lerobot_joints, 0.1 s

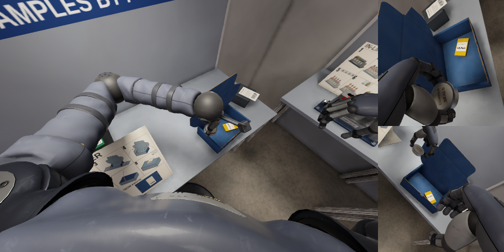R joints 53 105 -44 119 129 -66 -47, 358 -371 357, 0 0 -100, 50 87 0, 40, tips 15 19 124, 21 74 125, 4 74 125, -12 75 122, -27 77 109. L joints 75 16 -86 122 49 -95 79, 390 -38 217, -13 9 -99, -92 35 15, 48, tips 16 -14 124, 24 -76 125, 6 -77 125, -10 -43 56, -22 -42 51. Torso joints 753. Base. Camera 117 10 668, 51 8 -86, 16 -99 0
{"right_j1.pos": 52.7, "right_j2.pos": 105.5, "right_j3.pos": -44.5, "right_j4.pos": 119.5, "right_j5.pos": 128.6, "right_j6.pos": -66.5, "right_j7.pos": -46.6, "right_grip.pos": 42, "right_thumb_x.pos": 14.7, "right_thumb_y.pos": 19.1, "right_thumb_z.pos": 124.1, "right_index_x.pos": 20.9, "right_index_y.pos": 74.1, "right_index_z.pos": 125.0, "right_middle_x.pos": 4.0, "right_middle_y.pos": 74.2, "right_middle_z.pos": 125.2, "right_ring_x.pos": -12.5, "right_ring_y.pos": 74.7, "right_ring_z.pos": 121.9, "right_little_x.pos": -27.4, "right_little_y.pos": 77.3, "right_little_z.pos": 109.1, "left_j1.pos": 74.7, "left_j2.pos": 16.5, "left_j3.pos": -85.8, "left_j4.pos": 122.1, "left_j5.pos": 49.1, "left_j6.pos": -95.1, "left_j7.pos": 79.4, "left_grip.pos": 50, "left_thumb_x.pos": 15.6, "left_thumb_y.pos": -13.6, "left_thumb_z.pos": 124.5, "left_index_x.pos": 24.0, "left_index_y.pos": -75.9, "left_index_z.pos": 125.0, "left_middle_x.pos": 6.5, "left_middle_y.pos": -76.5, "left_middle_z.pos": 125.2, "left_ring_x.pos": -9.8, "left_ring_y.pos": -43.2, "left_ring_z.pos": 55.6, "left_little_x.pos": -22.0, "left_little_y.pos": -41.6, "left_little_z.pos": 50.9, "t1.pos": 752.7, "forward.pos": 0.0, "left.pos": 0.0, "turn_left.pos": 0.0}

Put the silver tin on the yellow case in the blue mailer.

{"right_j1.pos": 52.8, "right_j2.pos": 105.5, "right_j3.pos": -44.5, "right_j4.pos": 119.5, "right_j5.pos": 128.6, "right_j6.pos": -66.4, "right_j7.pos": -46.6, "right_grip.pos": 41, "right_thumb_x.pos": 14.2, "right_thumb_y.pos": 19.0, "right_thumb_z.pos": 124.1, "right_index_x.pos": 21.0, "right_index_y.pos": 74.2, "right_index_z.pos": 125.0, "right_middle_x.pos": 4.1, "right_middle_y.pos": 73.6, "right_middle_z.pos": 125.3, "right_ring_x.pos": -12.5, "right_ring_y.pos": 75.5, "right_ring_z.pos": 121.3, "right_little_x.pos": -27.5, "right_little_y.pos": 77.3, "right_little_z.pos": 109.1, "left_j1.pos": 72.7, "left_j2.pos": 9.3, "left_j3.pos": -88.2, "left_j4.pos": 112.0, "left_j5.pos": 42.7, "left_j6.pos": -94.5, "left_j7.pos": 82.8, "left_grip.pos": 34, "left_thumb_x.pos": 16.3, "left_thumb_y.pos": -25.5, "left_thumb_z.pos": 123.3, "left_index_x.pos": 23.3, "left_index_y.pos": -70.7, "left_index_z.pos": 124.2, "left_middle_x.pos": 6.4, "left_middle_y.pos": -70.0, "left_middle_z.pos": 123.3, "left_ring_x.pos": -9.9, "left_ring_y.pos": -43.4, "left_ring_z.pos": 55.4, "left_little_x.pos": -21.6, "left_little_y.pos": -41.6, "left_little_z.pos": 50.9, "t1.pos": 752.7, "forward.pos": 0.0, "left.pos": 0.0, "turn_left.pos": 0.0}
